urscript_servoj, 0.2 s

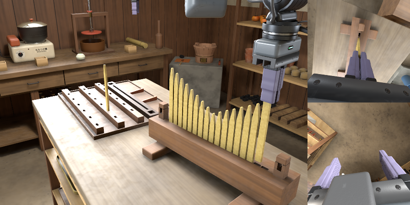R joints -20 121 19 116 -73 24 130, 397 -431 1193, 0 0 -100, 0 -100 0, 94. L joints 31 115 -106 45 -37 62 4, -83 892 1147, 0 0 -100, 71 71 0, 6. Torso joints 692. Base. Camera 114 1488 1376, 8 -92 -39, -100 -9 -1
servoj([-0.3427, 2.1053, 0.3237, 2.0251, -1.2767, 0.4165, 2.2664]) # right
rq_move(0) # right
servoj([0.5493, 2.0110, -1.8499, 0.7893, -0.6502, 1.0776, 0.0693]) # left
rq_move(239) # left
set_torso([0.692])
set_base([0.000, 0.000, 0.0000])

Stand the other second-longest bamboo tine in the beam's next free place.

servoj([0.5649, 2.0070, -1.8562, 0.7978, -0.6498, 1.0608, 0.0719]) # left
rq_move(255) # left
set_base([0.000, 0.000, -0.0001])
